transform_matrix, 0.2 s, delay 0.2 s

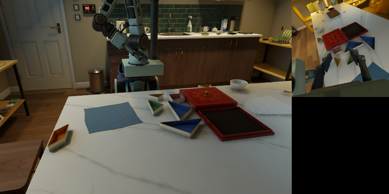R 370 -28 258, 22 75 -62, 96 -27 2, 70. Base. Camera 1358 -216 477, -90 18 -40, 20 98 0
matrix: 0.154 0.963 0.222 0.370 0.604 -0.270 0.750 -0.028 0.782 0.018 -0.623 0.258; gripper: 0.070
base: 0.000 0.000 0.000

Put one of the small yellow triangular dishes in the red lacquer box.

matrix: 0.050 0.998 0.048 0.367 0.668 -0.069 0.741 0.077 0.743 -0.005 -0.670 0.257; gripper: 0.017
